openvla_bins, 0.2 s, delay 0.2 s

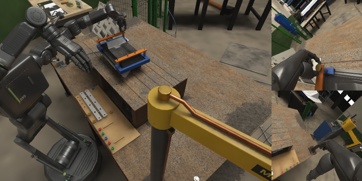R -247 -112 747, 5 69 72, 94 21 -26, 96, tips 15 -12 123, 21 106 124, 4 106 125, -13 107 122, -28 104 102. L -109 -508 1445, 5 68 73, -45 67 -59, 5, tips 3 -33 125, 27 -60 126, 6 -45 75, -10 -41 66, -22 -40 60. Base. Camera 1090, -5 -69 -73

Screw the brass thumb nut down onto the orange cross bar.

128 128 128 128 128 128 255 128 128 128 128 128 128 128 128 128 128 128 128 128 128 128 128 128 128 128 128 128 20 128 131 128 128 125 128 128 128 128 128 128 128 128 128 128 128 128 128
